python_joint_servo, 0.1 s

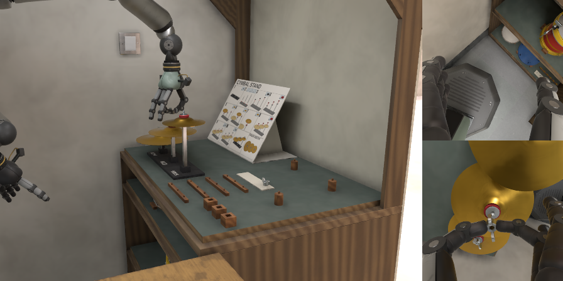R joints 99 23 -126 61 -65 23 -54, 661 -270 1006, -1 -1 -100, -100 -7 1, 9, tips 0 -16 128, 23 78 145, 0 11 130, -23 78 145. L joints 16 -4 -95 82 -69 -107 -84, 208 -81 772, 53 15 -83, 37 -93 6, 126, tips 0 76 145, 23 -74 147, 0 -74 147, -23 -74 147. Torso joints 864. Base. Camera -200 -1392 1254, 66 71 -24, 73 -68 -1
right.servo_j([1.727, 0.403, -2.205, 1.059, -1.136, 0.396, -0.949])
right.gripper.move(0.009)
right.move_thumb(0.000, -0.016, 0.128)
right.move_index(0.023, 0.078, 0.145)
right.move_middle(0.000, 0.011, 0.130)
right.move_ring(-0.023, 0.078, 0.145)
left.servo_j([0.276, -0.065, -1.660, 1.428, -1.205, -1.865, -1.464])
left.gripper.move(0.126)
left.move_thumb(0.000, 0.076, 0.145)
left.move_index(0.023, -0.074, 0.147)
left.move_middle(0.000, -0.074, 0.147)
left.move_ring(-0.023, -0.074, 0.147)
torso.move(0.864)
base.move(0.000, 0.000, 0.000)

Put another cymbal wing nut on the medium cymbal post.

right.servo_j([1.702, 0.403, -2.206, 1.053, -1.116, 0.382, -0.945])
right.gripper.move(0.000)
right.move_thumb(0.000, -0.008, 0.125)
right.move_index(0.023, 0.079, 0.145)
right.move_middle(0.000, -0.002, 0.122)
